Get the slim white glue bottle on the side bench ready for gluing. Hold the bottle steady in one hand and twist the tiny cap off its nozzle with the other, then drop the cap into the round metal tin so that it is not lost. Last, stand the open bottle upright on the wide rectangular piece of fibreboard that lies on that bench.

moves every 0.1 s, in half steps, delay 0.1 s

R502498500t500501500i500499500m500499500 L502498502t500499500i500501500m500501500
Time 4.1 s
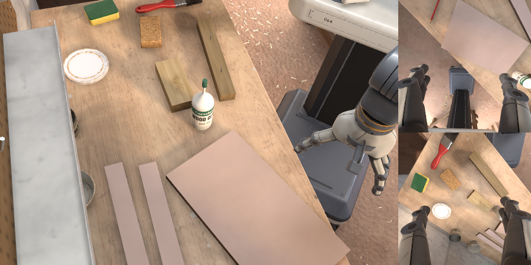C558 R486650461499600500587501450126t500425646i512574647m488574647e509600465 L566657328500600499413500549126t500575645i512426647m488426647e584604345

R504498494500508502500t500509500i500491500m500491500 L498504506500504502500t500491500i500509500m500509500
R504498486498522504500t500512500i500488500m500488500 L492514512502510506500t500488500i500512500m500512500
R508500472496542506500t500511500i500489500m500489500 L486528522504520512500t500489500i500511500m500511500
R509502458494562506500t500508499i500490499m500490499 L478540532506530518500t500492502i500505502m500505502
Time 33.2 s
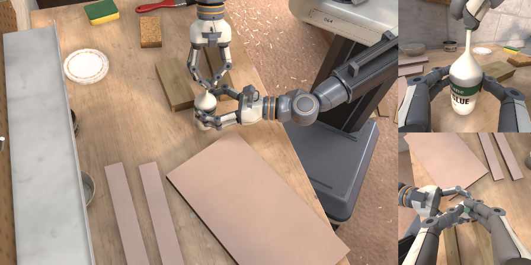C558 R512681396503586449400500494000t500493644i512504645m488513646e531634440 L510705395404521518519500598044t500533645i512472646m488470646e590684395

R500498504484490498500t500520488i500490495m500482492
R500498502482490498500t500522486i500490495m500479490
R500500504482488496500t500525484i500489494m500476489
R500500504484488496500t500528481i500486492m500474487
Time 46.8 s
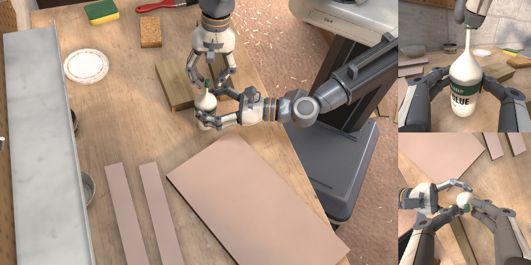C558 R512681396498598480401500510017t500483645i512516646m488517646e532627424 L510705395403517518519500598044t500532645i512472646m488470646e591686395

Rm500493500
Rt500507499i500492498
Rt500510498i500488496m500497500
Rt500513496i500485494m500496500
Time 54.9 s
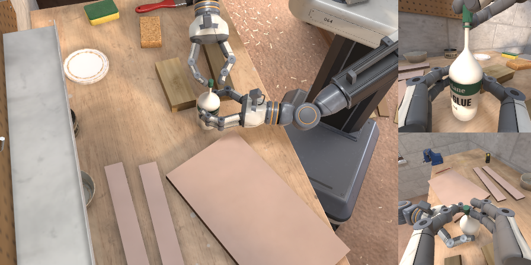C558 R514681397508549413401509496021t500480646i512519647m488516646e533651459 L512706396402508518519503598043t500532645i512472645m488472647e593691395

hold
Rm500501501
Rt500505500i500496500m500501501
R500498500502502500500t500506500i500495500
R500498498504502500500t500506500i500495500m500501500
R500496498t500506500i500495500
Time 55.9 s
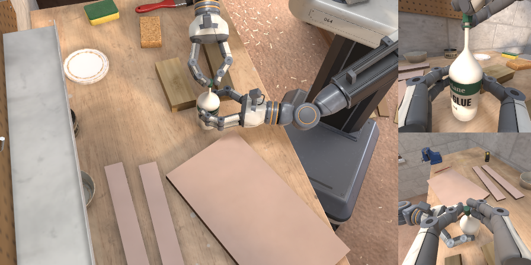C558 R513680397507551414400509497008t500490646i512511647m488519647e533650458 L512706396402508518519503598043t500532645i512472645m488472647e593691395

Rt500502499i500498499m500499500
Rt500513493i500490495m500490497
Rt500525485i500482490m500481493
Rt500531478i500476486m500475488
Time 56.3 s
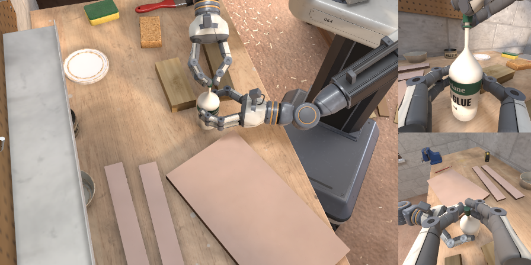C558 R513680397507551414400509497001t500493645i512505645m488518646e533650458 L511706396402508518519503598043t500532645i512472645m488472647e592691395

Rt500526483i500487493m500476489
Rt500525483i500490494m500472487
hold
Rt500507496i500509504m500491500
Rt500494501m500485498
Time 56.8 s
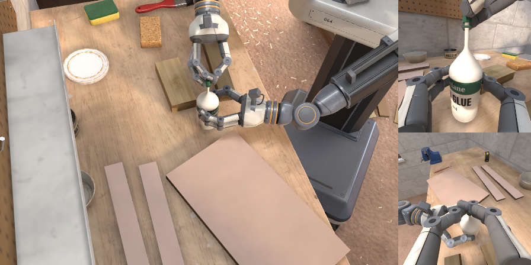C558 R513681397507551414400509497000t500497643i512495640m488519646e533650458 L511706396402508518518503598043t500532645i512471645m488472647e592691395

Rt500492502
Rt500496501m500485497
Rt500503499
Rt500510496i500504501m500489497
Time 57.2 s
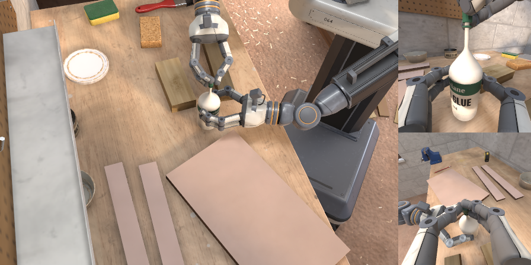C558 R513680397507551414400509497002t500489646i512502644m488513648e533650458 L512706396402508518518503598043t500532645i512472645m488472647e593691395

Rt500515494i500505502m500488497
Rt500519492i500506502m500487497
Rt500521490i500506503
Rt500521489i500505502
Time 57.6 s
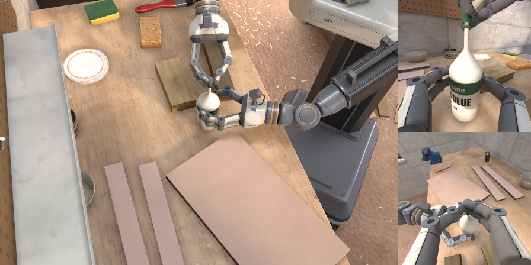C558 R513680397507551414400509497001t500494645i512507645m488517650e533650458 L512706396402508518518502598043t500532645i512471645m488472647e593691395

Rt500519489i500502501m500484496 Li500529490m500525491
hold
hold
R502504498500498498500
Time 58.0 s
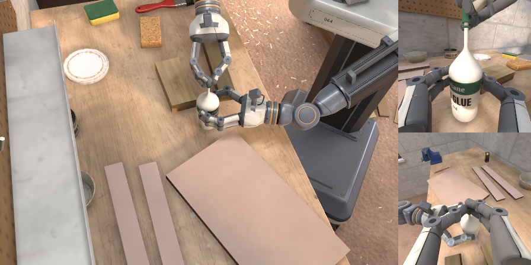C558 R513680397507551414400509497000t500497644i512509646m488519651e533649458 L511706396402508518518502598043t500532645i512471645m488472647e592691395

R502506498500496498500
R502508498500496498500 L504502502
R502512498500494498500t500495501i500492497m500482496
R502514498498492498500t500493500i500488495m500483496
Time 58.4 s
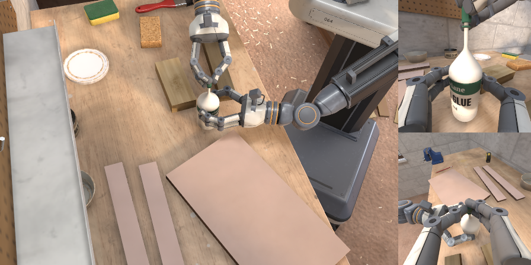C558 R514680398509550414401509495001t500495644i512507645m488519651e532650458 L512706396402508518518502598043t500532645i512471645m488472647e593691395

R502516498498492498500t500493500i500486495m500484497
R502514498500492498500t500500498i500490496
R504514498502494498500t500507497i500495498m500488497
Ri500501501m500489497
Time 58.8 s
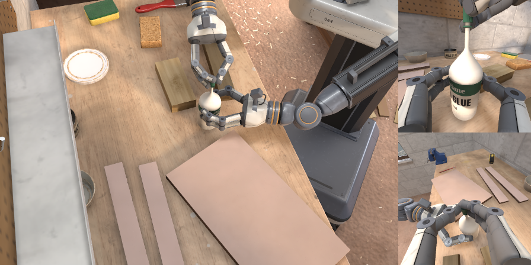C558 R514681398513548413401509490001t500486645i512498641m488511650e530651458 L512706396402508518518503598043t500532645i512472645m488472647e593691395

hold
R504514498502498500500i500508504
Ri500513505m500487496 Li500528491
Ri500518507
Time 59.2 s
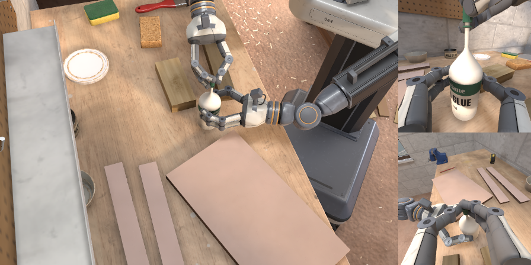C558 R514681398514548413401509489001t500488644i512500642m488513651e529652458 L512706396402508518518503598043t500532645i512472645m488472647e593691395

Ri500521508
R500516498504492498500i500521508m500485497
R498518496504482498500i500522508
R492520494502454500500
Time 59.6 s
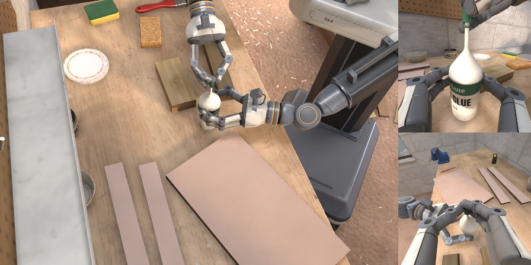C558 R514681398519548414402509484001t500490644i512502642m488514653e526651458 L512706396402508518518503598043t500532645i512472645m488472647e593691395

R490520492502428502500
R488520492502416502500i500502503
R492520492504422502500i500503504m500485496
R496518494504450500500i500502504
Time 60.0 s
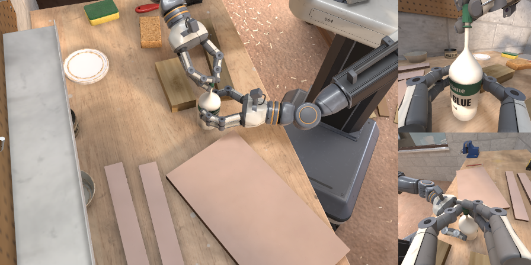C558 R512681397558549435423507437002t500488645i512501641m488511653e501652446 L512706396402508518518503598043t500532645i512472645m488472647e593691395

R500518498504478498500
Ri500506505m500487496
Ri500509506m500486496
hold
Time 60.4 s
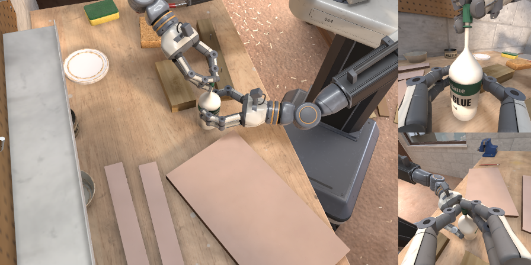C558 R512681397564548441429507430001t500487645i512500642m488510654e496652442 L512706396402508518518503598043t500532645i512472645m488472647e593691396

R504514498
R504508498
R504504498
R504502498502500502500
R504500498i500507503
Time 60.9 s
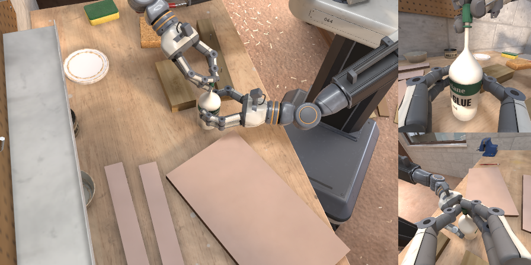C558 R512681397564549441429508430002t500487645i512500643m488511654e497651442 L512706396402508518518503598043t500532645i512472645m488472647e593691396

Ri500511504m500485496
Ri500514505
Rt500507497i500517506m500484496 Li500528492m500526490
Ri500519507
Rt500505498i500520507
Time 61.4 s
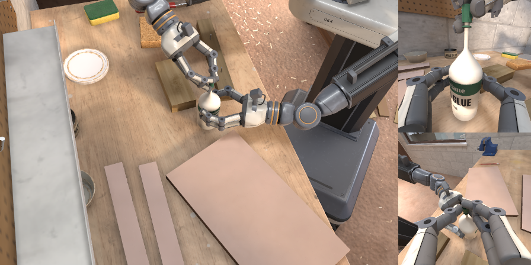C558 R512681397564550441429507430002t500489644i512503643m488513655e497651442 L512706396402508518518502598043t500532645i512471645m488472647e593691395

Rt500503499i500506503m500487497
R504500498t500501500i500501501m500495499
R504498498t500499500i500500499m500500499
R504498498502500500500t500498500i500502500m500502500
R504496500504502502500t500496500i500504501m500503500
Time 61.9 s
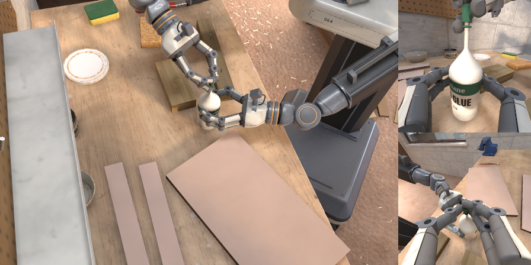C558 R512681397564550441429507430003t500488645i512503643m488513656e497650442 L512706396402508518518502598043t500532645i512472646m488472647e593691395

R504496502510512508500t500495500i500506501m500504500
R506496502516524516500t500492500i500514502m500512495
R510496502524542524500t500495500i500516503m500508494
R512498500532558528500i500517504m500503494
